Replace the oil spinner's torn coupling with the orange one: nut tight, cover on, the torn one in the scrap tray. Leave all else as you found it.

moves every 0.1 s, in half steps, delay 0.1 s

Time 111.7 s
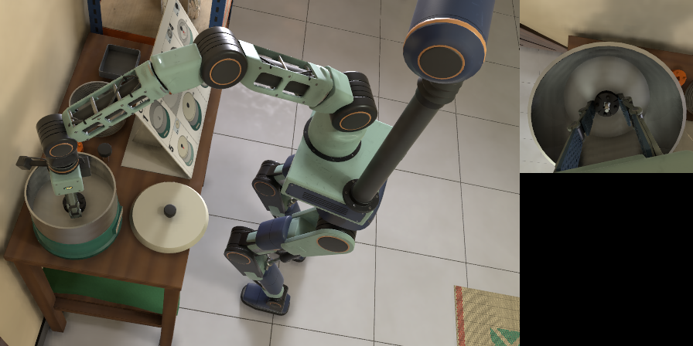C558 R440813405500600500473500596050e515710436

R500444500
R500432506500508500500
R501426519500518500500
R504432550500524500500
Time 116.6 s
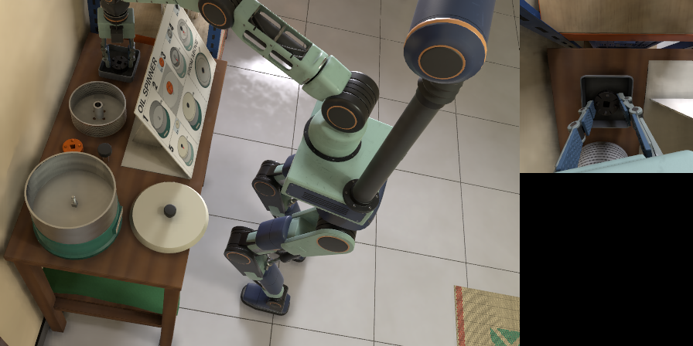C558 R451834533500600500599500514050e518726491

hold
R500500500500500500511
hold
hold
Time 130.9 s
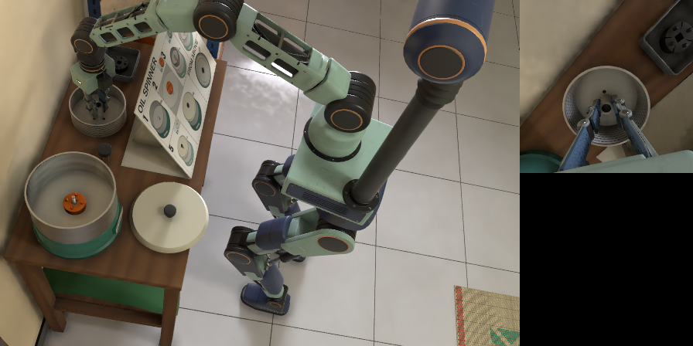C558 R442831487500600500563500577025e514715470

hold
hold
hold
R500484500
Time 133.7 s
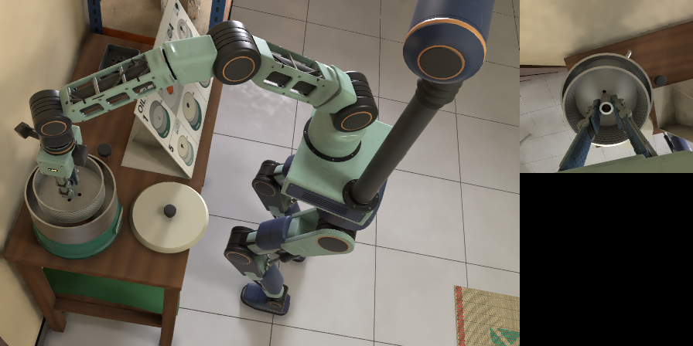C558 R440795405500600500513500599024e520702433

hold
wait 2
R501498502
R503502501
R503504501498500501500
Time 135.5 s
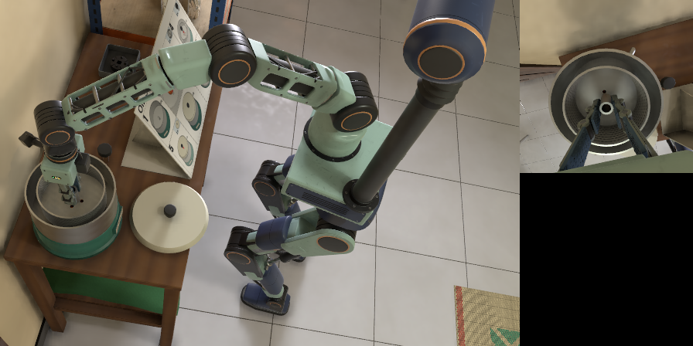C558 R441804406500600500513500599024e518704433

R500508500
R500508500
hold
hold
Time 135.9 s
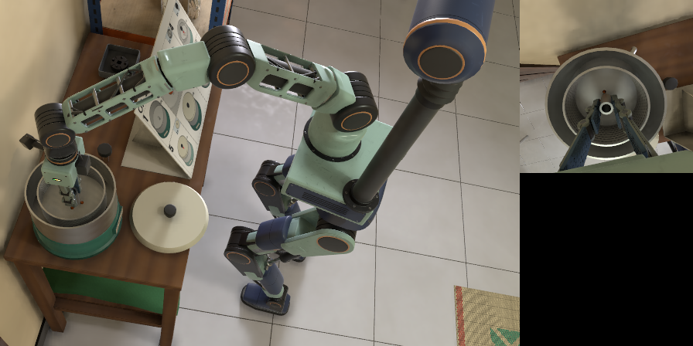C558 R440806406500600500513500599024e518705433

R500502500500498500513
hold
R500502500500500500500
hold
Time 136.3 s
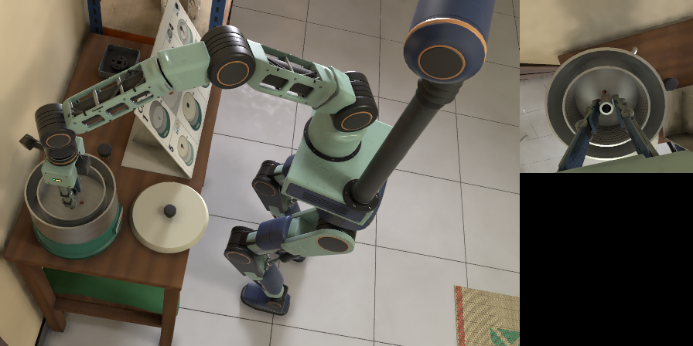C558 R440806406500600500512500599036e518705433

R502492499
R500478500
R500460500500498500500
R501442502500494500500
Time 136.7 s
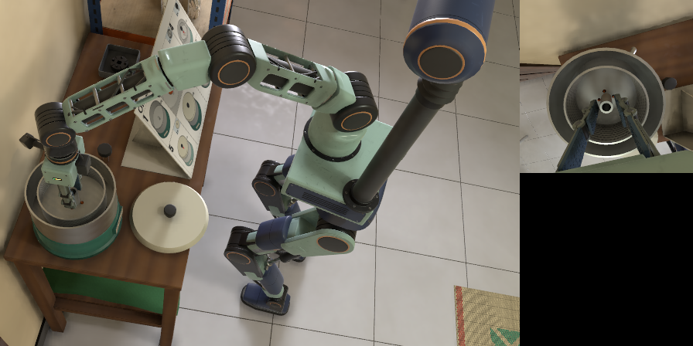C558 R440804406500600500512500599038e518704433

R506436521500480500503
R514442555500460500500
R520458582499444498506
R524476594499436498500
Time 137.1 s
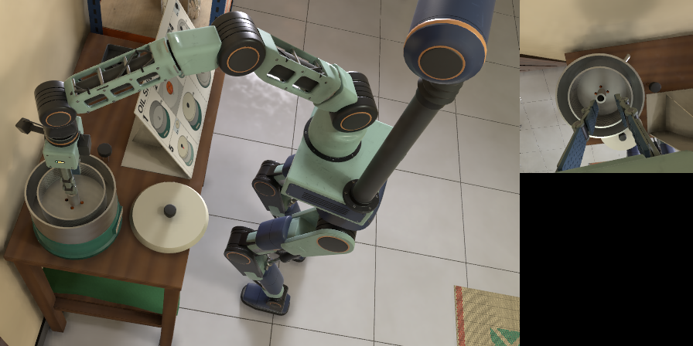C558 R442791411499600500496500600041e523697437

R526496593499434498500
R526506593502432499503
R524516587500432500505
R521526586500430500500
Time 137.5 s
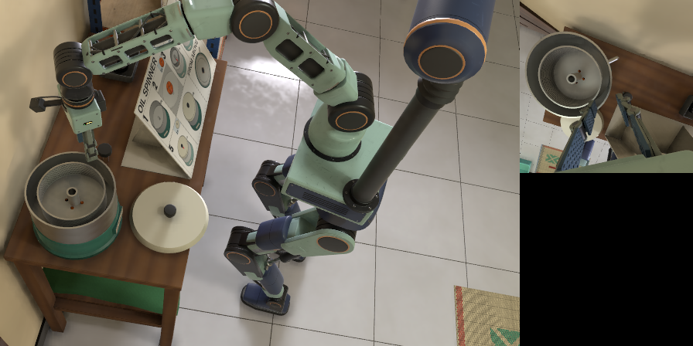C558 R447789432500600500448500585047e528690451

R516544577500432500503
R512566562501432497500
R508580540501436497500e480532544
R502584518500446500500
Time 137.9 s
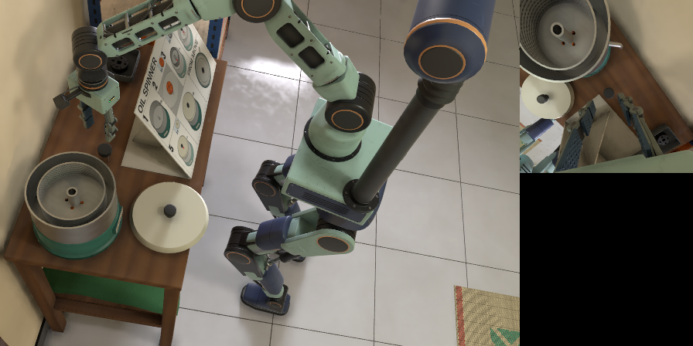C558 R451798449500600500412500547052e528690463

R501572504501460502500
R501554497500476500500
R499532498500488500503
R498514501501496502503
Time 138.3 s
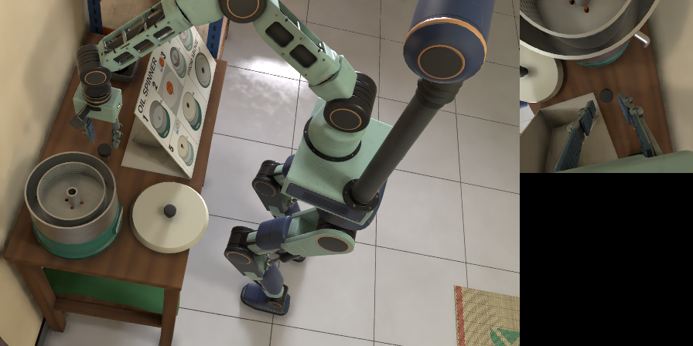C558 R451814451500600500402500517052e523698468

hold
R502498499500500500500
hold
hold
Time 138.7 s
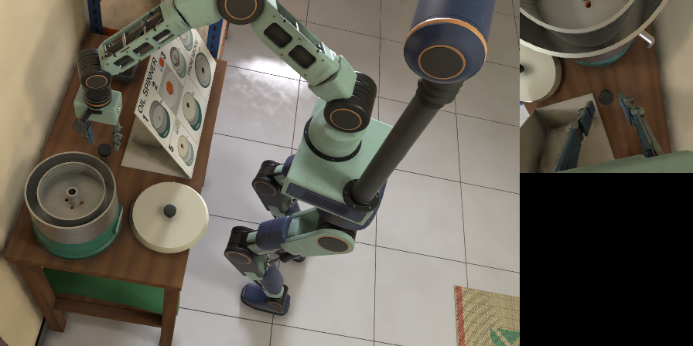C558 R451816451500600500401500515055e523698468

hold
R501516502500500500497
R501532502500500500495
R500538500
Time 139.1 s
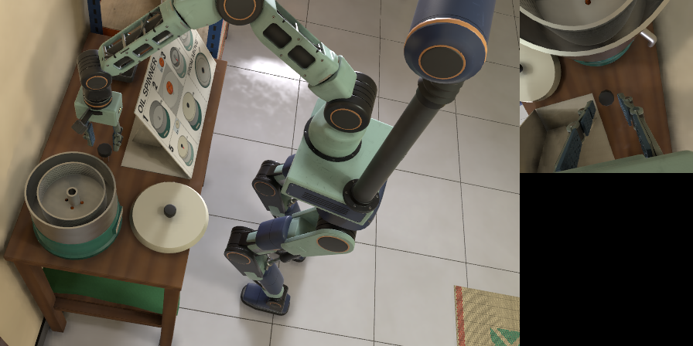C558 R452818451500600500401500515050e522699468

R500536500
R500532500
R500524500
R502514499
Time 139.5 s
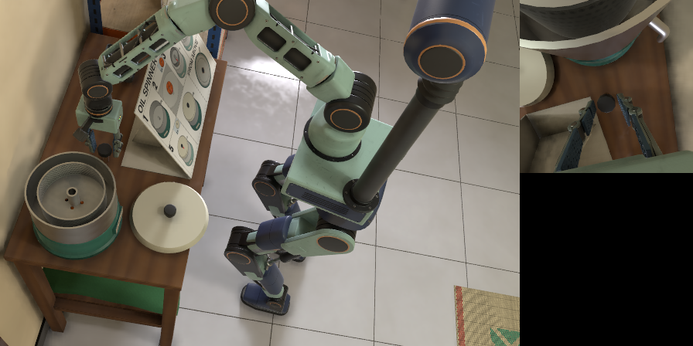C558 R451826451500600500401500515050e520703468

hold
hold
R498498501500500500460
R498500501500500500460
R500500500500500500460
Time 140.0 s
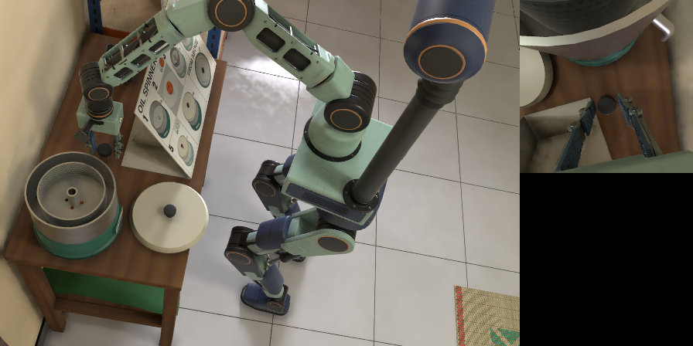C558 R451827451500600500401500515049e519704468

R500500500500500500460
R500500500500500500490
R500500500500500500490
R500500500500500500490
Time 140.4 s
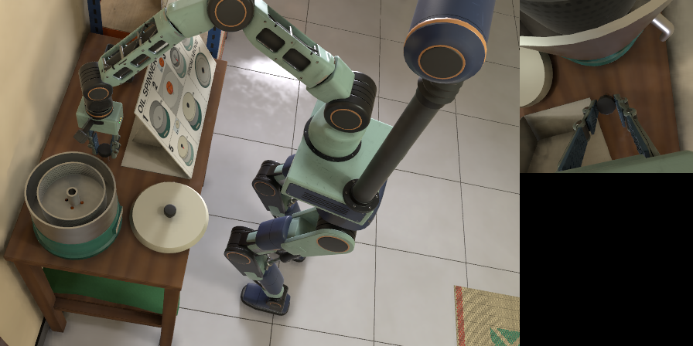C558 R451827451500600500401500515036e519704468

hold
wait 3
R500482500500498500500
R500462500500492500500
R500434500500478500500
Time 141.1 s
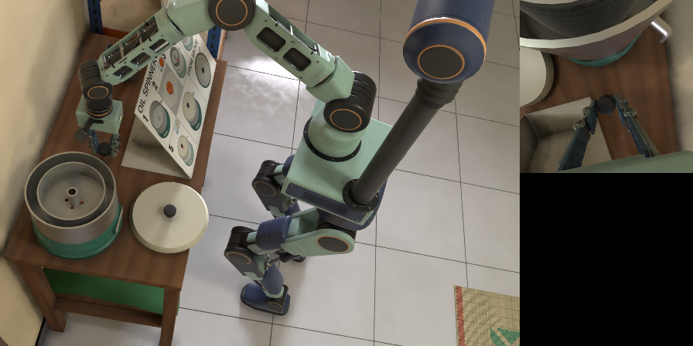C558 R451824451500600500401500514036e520703468

R500414500500466500500
R499400496500456500500
R498396490499448498500
R495400474499446498500
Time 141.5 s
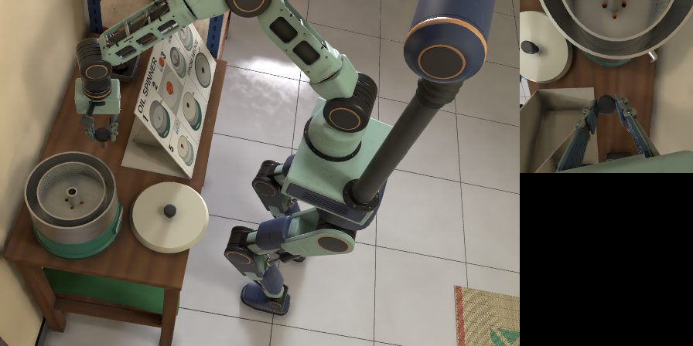C558 R451805450499600500401499485036e526695470

R490404457499442498500
R485416442500442500500
R480426429500440500500
R478440417500440500500
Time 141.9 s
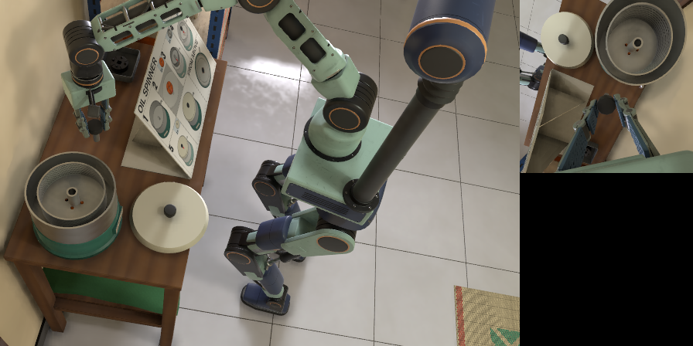C558 R449785440499600500417500444036e529691468

R475456409500442500500
R472476402500444500500
R471498400500446500500
R476522411500454500500
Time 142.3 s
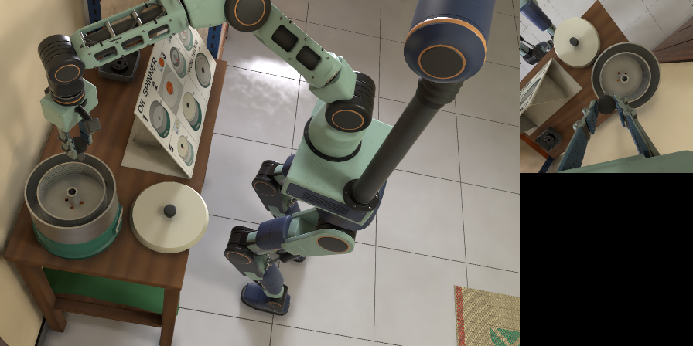C558 R444776419500600500449500414036e523695459

R482540428498462501500
R490544455499474503500
R495538481499486503500
R500520494498494501500
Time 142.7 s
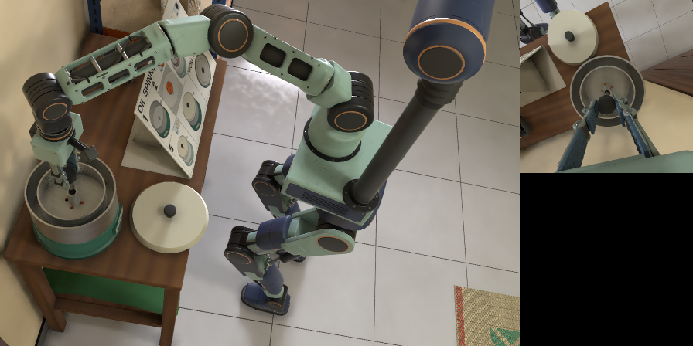C558 R440785406500600501473501404036e516705449

hold
R500500500
hold
hold
R502504499
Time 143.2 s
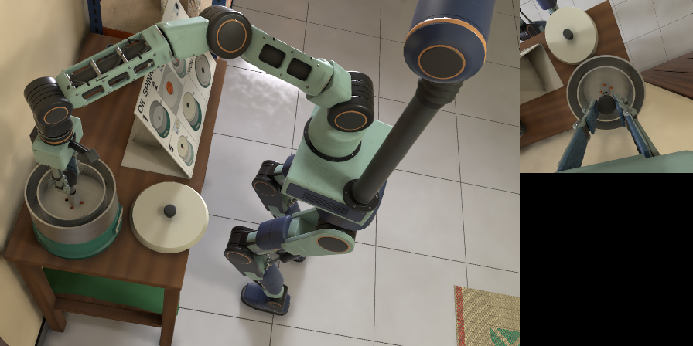C558 R440786406500600500474500403036e516706449

R503506501
R501508502
R500510500
R500510500
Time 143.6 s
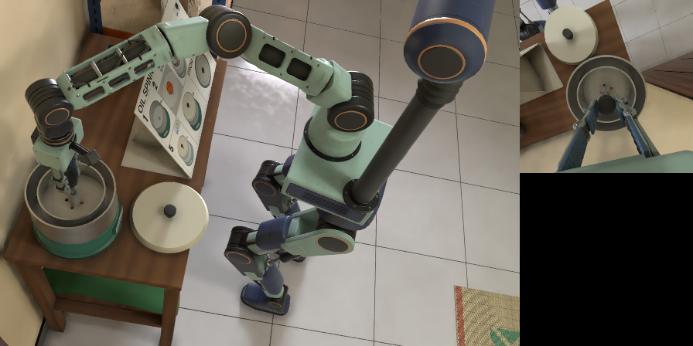C558 R440788406500600500474500403036e516706450

R500510500
R500510500
R500510500
R500510500
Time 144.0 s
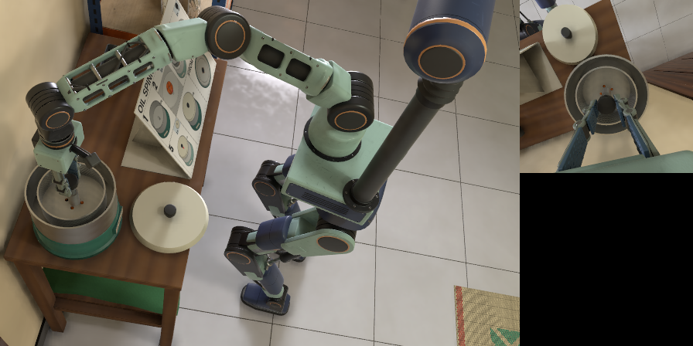C558 R440790406500600500474500403036e515707450

R498510501
R498510501
R500508500
R500508500
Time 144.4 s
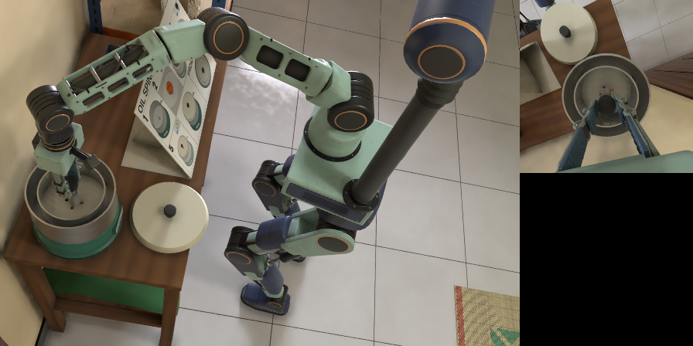C558 R440793406500600500474500403036e515708450

R500510500
R500510500
R500510500
R500510500
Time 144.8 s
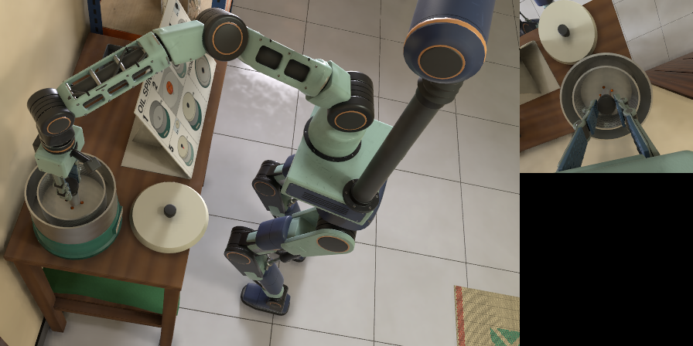C558 R440795406500600500474500403036e515708450

R500510500
R500510500
R500510500
R500510500
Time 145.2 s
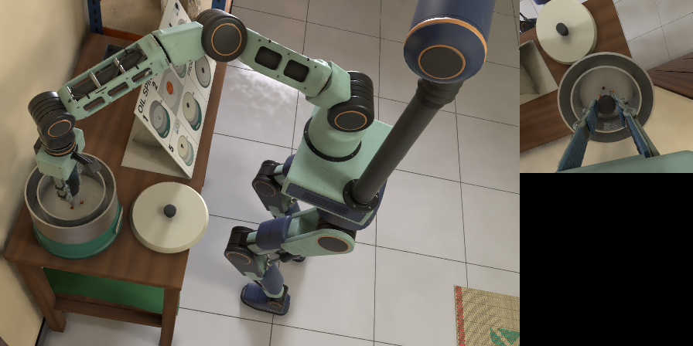C558 R440797406500600500474500403036e514709450

R500508500
hold
hold
R500504500500530500500
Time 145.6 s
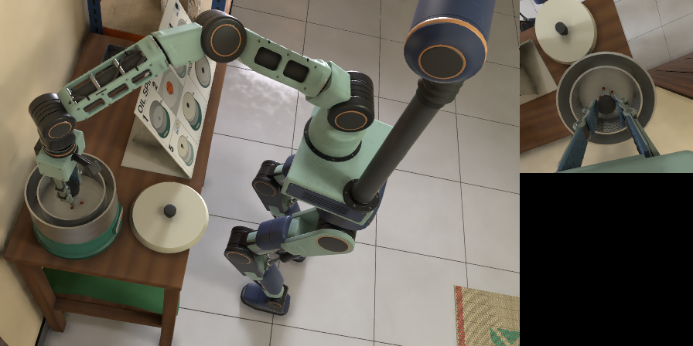C558 R440798406500600500474500403036e514710450

R500504500500564500500
R500504500500588500500
R500504500500606500500e504492488
R500504500500612500500
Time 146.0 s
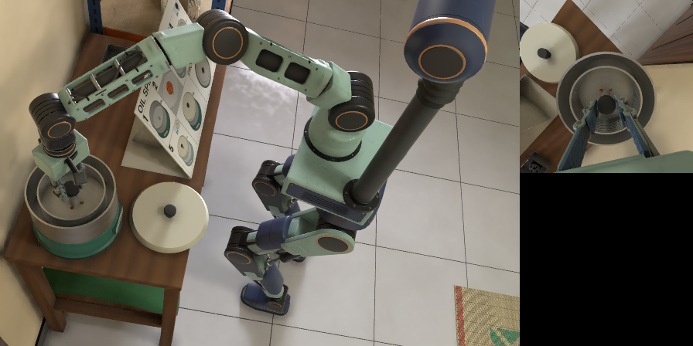C558 R440798406500600500429500429036e515708448

R500504500500614500500
R500504500502616499500
R500506500502612499500
R500506500502612499500
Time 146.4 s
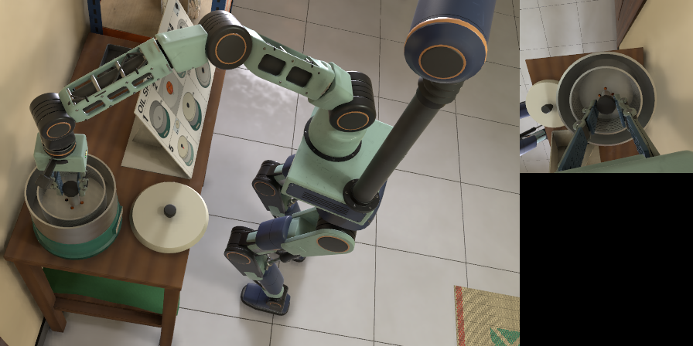C558 R440798406500600500400500507036e516706444

R500506500502614499500
R498506501502616499500
R498506501502614499500
R498506501500612500500
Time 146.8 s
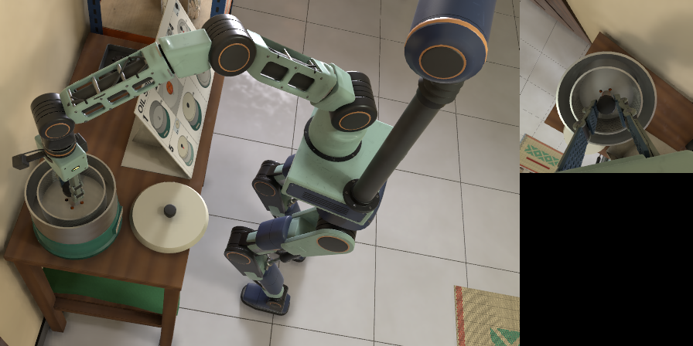C558 R440798406500600500440500580036e518704439

R498506501501614502500
R498506501503614501500
R498506501502614499500
R498506501502614499500
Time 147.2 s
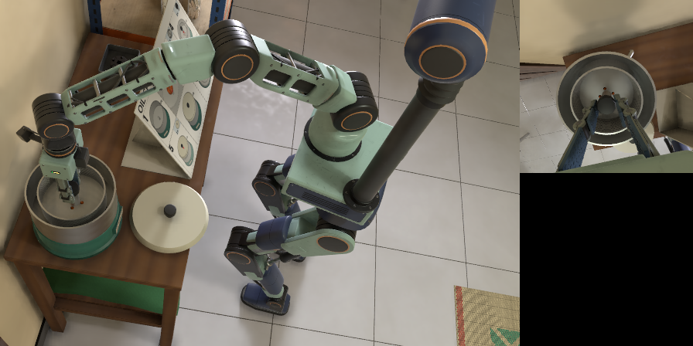C558 R440798406500600499522501598036e519703434

R498506501503612501500
R498506501503614501500
R498506501502616499500
R498506501502614499500e504506482
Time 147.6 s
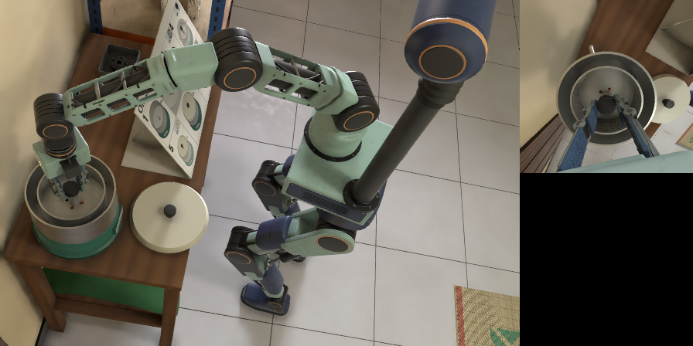C558 R440798405500600499588501547036e521702429

R498506501502614499500
R498506501502614499500
R498506501502608499500
R498506501502588499500
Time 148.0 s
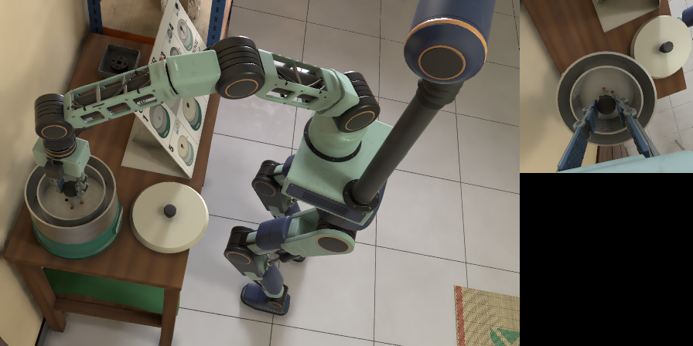C558 R440798405500600499594500465036e522703425

R498506501502562499500
R498506501500534500500
hold
hold
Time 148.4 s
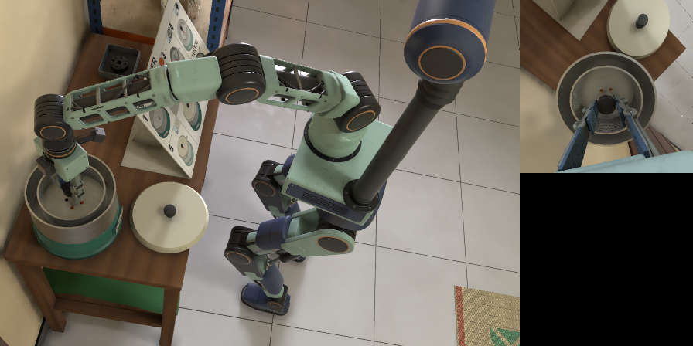C558 R440798405500600500573500432036e523703422

R500500500
hold
hold
hold
R498502501500500500511
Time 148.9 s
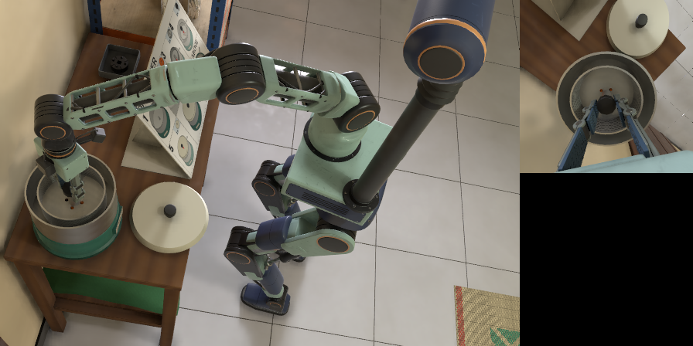C558 R440798405500600500573500432036e523703422

hold
R500500500
hold
R500500500500498500500
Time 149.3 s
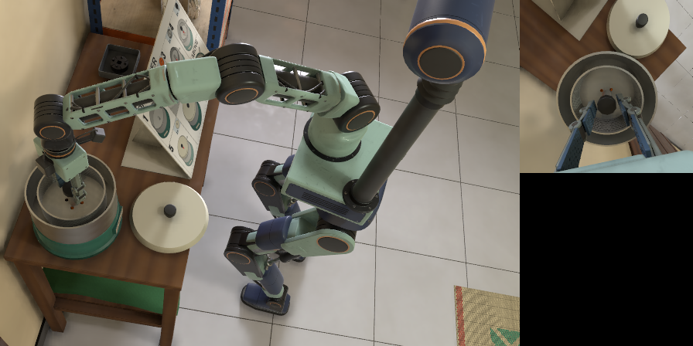C558 R440798405500600500573500432047e523703422

R500502500500476500500
R500504500500446500500
R500502500500418500500
R501502502499398498500
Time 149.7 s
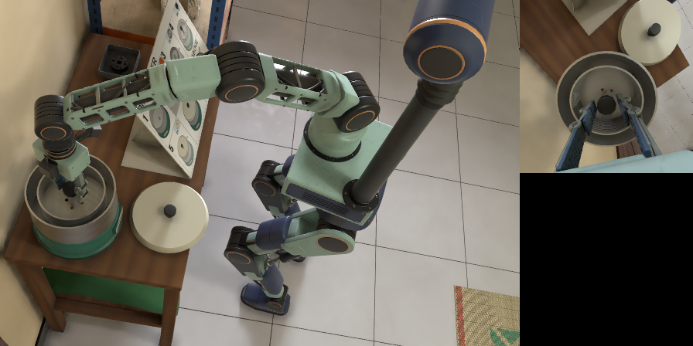C558 R440799405500600500590500455047e522703423

R501500502499390498500
R498500501500386500500
R499498498500386500500
R500500500499390498500
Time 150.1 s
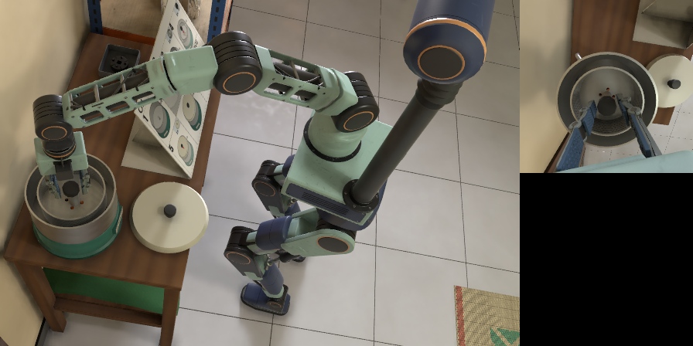C558 R440799406500600500593500537047e521703427

R501500502499388498500
R500500500500388500500
R499498498498388501500
R500498500499388498500
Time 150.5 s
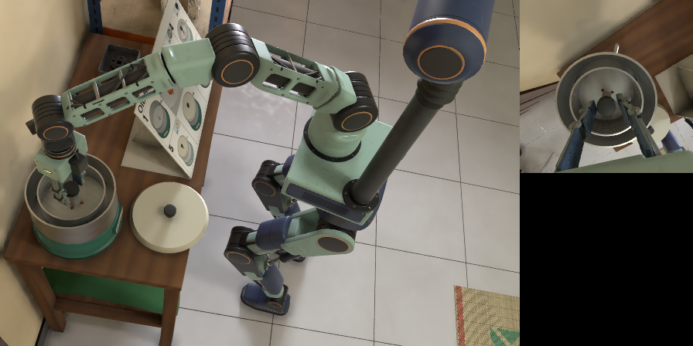C558 R440799406500600500532500595047e520703432

R501500502499388498500
R500502500500388500500
R501500502500388500500
R500500500499390498500
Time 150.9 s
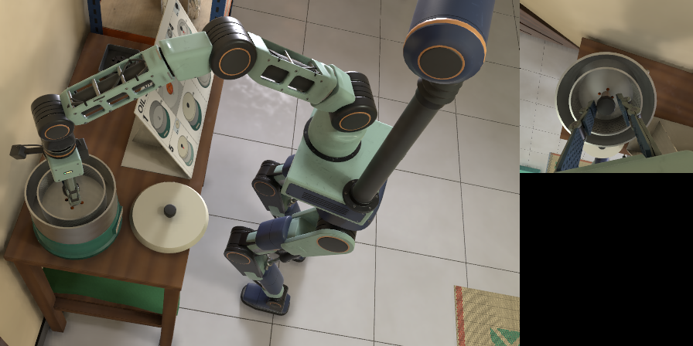C558 R440798406500600500449500586047e518704437

R500500500499388498500
R500500500500388500500
R502498499498388501500
R500500500500388500500
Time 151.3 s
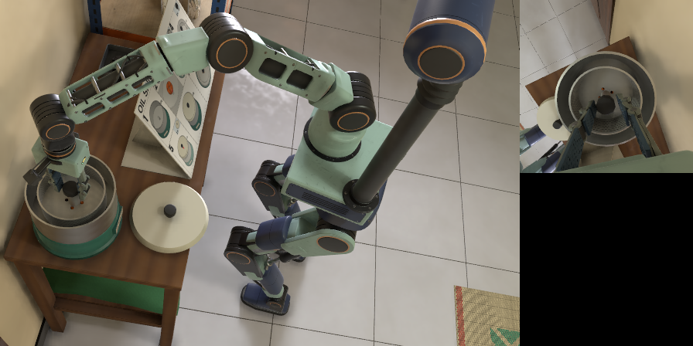C558 R440798406500600500402500518047e517705442

R500500500500388500500
R499500498499388498500
R501498502500388500500
R500500500500390500500
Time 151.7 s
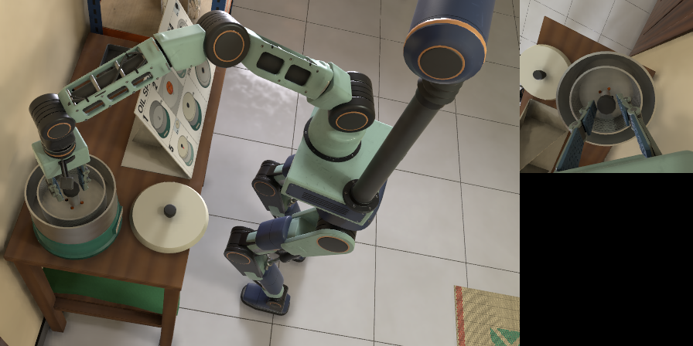C558 R440798406500600500422500438047e515707446

R500500500500408500500e492514520
R500500500500436500460
R500500500500464500460
R501500497500488500460
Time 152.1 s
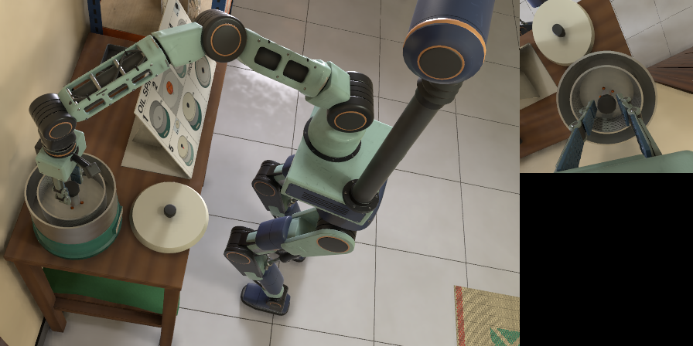C558 R440798406500600500472500404044e514710450

R500500500500500500461
hold
hold
hold
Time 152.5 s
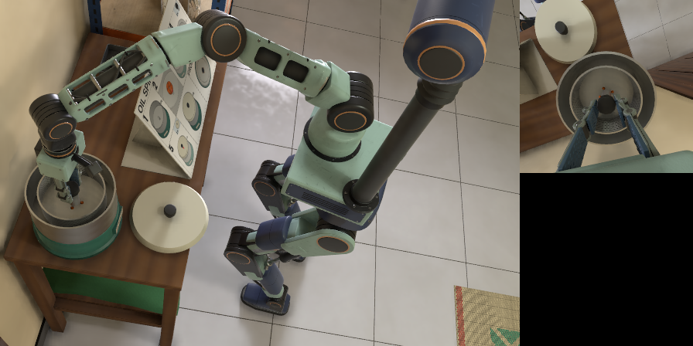C558 R440798406500600500474500403036e514710450

R501500502500524500500
R501502502500556500500
R500502500500584500500
R500502500500604500500
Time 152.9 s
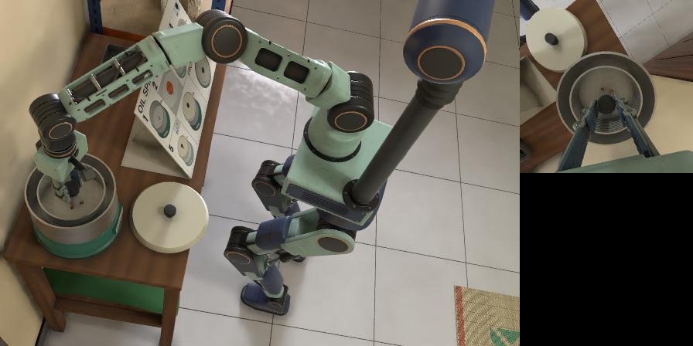C558 R440798406500600500448500414036e514709449

R500502500500612500500
R500502500500612500500
R500502500500612500500
R500502500500612500500
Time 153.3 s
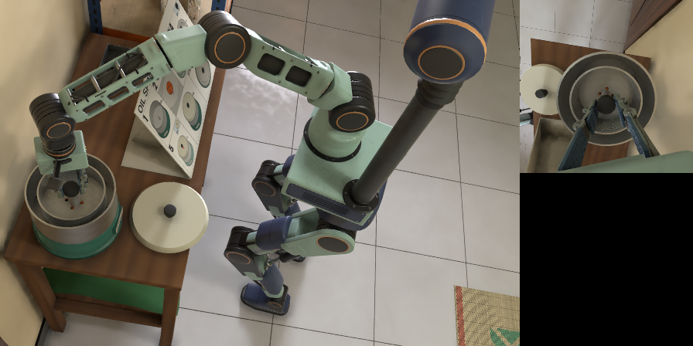C558 R440798406500600500402500482036e516707445

R500502500501614502500
R500502500503612501500
R498502501502610499500
R498502501503610501500
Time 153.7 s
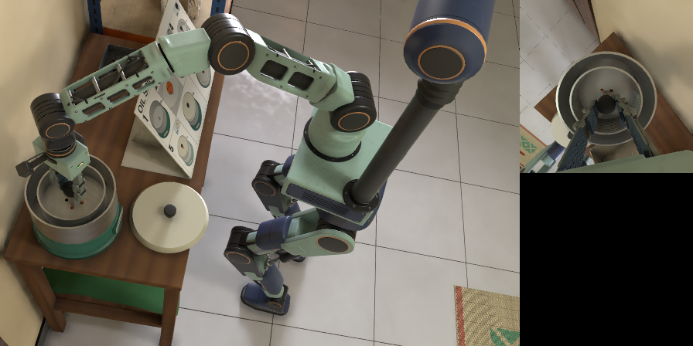C558 R440798406500600500422501563036e517704440

R498502501503612501500
R498502501503612501500
R498502501503612501500
R498502501503612501500e505498483
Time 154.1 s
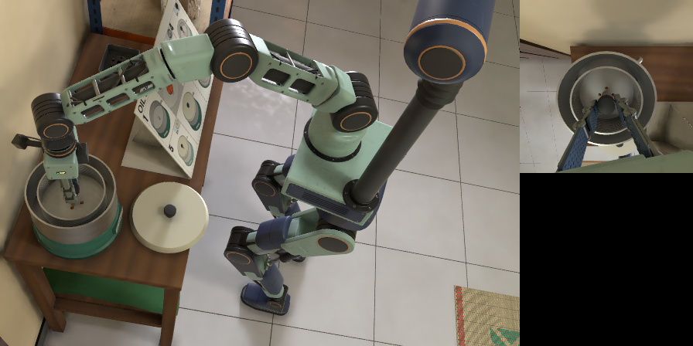C558 R440798406500600499497501600036e519703435

R498502501503612501500
R498502501503612501500
R498502501503610501500
R498502501502612499500
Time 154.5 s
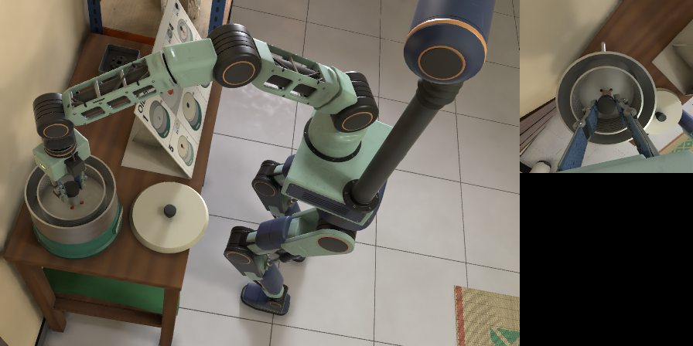C558 R440798405500600499574501568036e520702432

R498502501502612499500
R499502503502612499500
R499502503502612499500
R499502503502612499500
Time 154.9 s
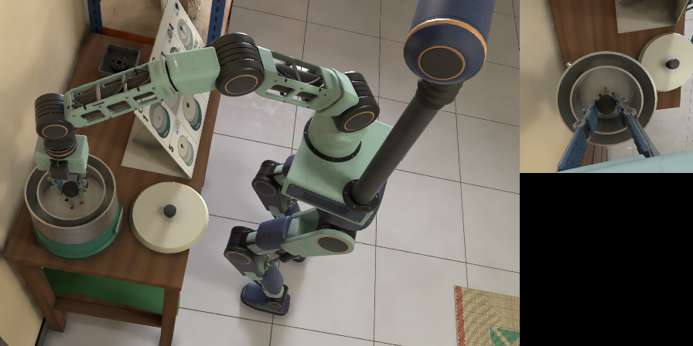C558 R440798405499600499599501488036e522702426

R499502503502590499500
R499502503502564499500
R499502503502538499500
hold
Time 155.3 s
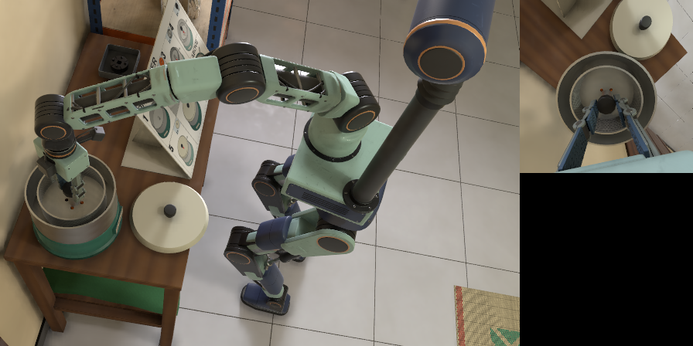C558 R440798405499600500575500434036e523703422

hold
R499502503500498500511
hold
hold
